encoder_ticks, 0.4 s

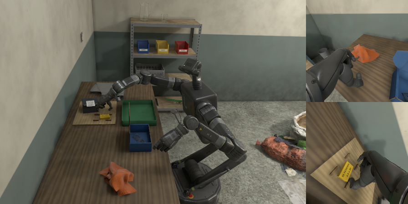R joints 113 15 -97 60 -113 75 -138, 712 -122 81, 1 -26 -97, 100 3 0, 44, tips 18 10 118, 16 90 122, 5 47 96, -10 38 81, -20 37 68. L joints -19 79 60 119 71 -72 70, 469 458 154, 44 -36 -82, -75 -66 -11, 27, tips 16 -18 107, 16 -76 107, 6 -44 74, -10 -40 66, -21 -39 60. Torso joints 168. Base. Camera 781 1482 967, -23 -86 -46, -97 24 4
3338,2221,943,2736,760,2900,477,44,18,10,118,16,90,122,5,47,96,-10,38,81,-20,37,68,1831,2943,2728,3403,2851,1227,2850,27,16,-18,107,16,-76,107,6,-44,74,-10,-40,66,-21,-39,60,168,0,0,2048

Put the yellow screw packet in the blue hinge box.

3338,2221,943,2736,760,2900,477,96,15,-12,124,21,106,124,4,105,125,-12,106,122,-27,99,105,1831,2943,2728,3403,2851,1227,2850,27,17,-18,106,16,-76,107,6,-44,74,-10,-40,66,-21,-39,59,168,0,0,2048
